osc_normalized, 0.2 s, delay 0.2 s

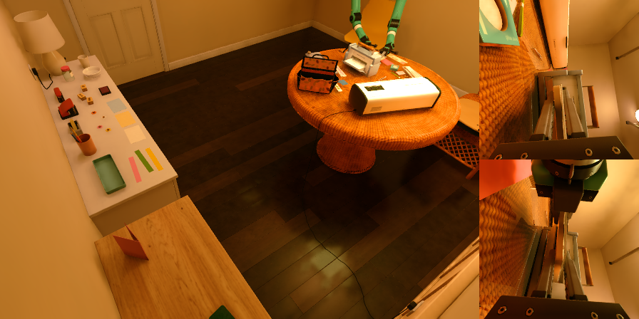R 493 73 823, 96 28 0, 0 0 100, 15. L 555 159 823, 97 -23 0, 0 0 100, 15. Base. Camera 3049 -78 1980, -64 -25 -73, -37 93 0

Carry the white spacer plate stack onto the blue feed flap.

[0.000, 0.000, 0.000, 0.000, 0.000, 0.000, -0.19, 0.000, 0.000, 0.000, 0.000, 0.000, 0.000, -0.19, 0.000, 0.000, 0.000]
